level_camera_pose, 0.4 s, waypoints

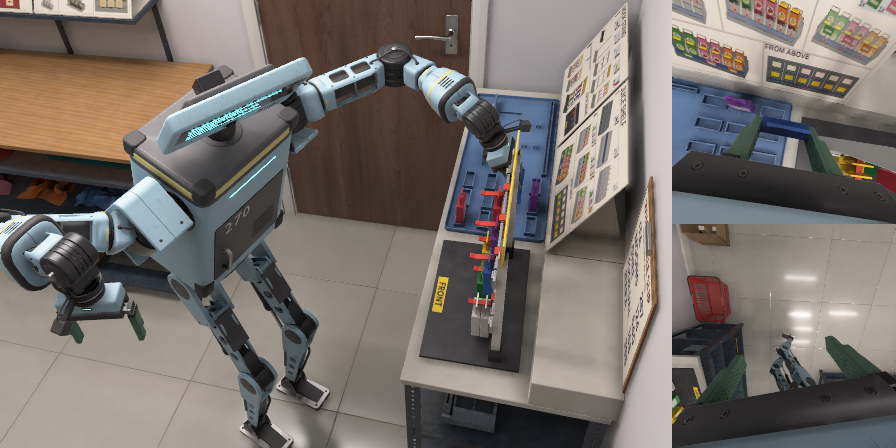R -528 1013 772, -1 100 0, -100 -1 1, 110. L 362 1240 1381, 49 86 -14, -29 0 -96, 58. Base. Camera 1448, -7 70 71, 100 10 0
R368753443499600500400499501110 L590810595549586486471500404058 B500500500

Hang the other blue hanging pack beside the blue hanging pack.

L565805578549586486472500404055
